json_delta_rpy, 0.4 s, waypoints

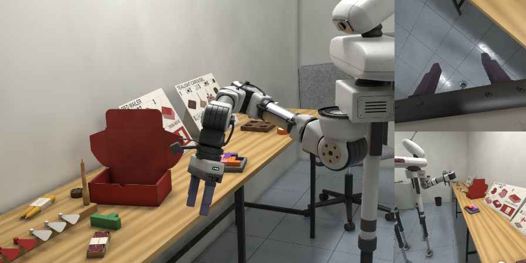R 635 176 144, 25 21 -95, 42 -90 -9, 75. Base. Camera 562 1375 639, 5 -97 -25, -100 -4 -5

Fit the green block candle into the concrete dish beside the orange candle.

{"arm": {"position": {"x": 69.3, "y": -54.6, "z": -2.5}, "rotation": {"roll": -1.5, "pitch": 2.1, "yaw": -9.7}, "grip": 0.62}, "base": {"forward": 0.0, "left": 0.1, "turn_left": 0.0}}
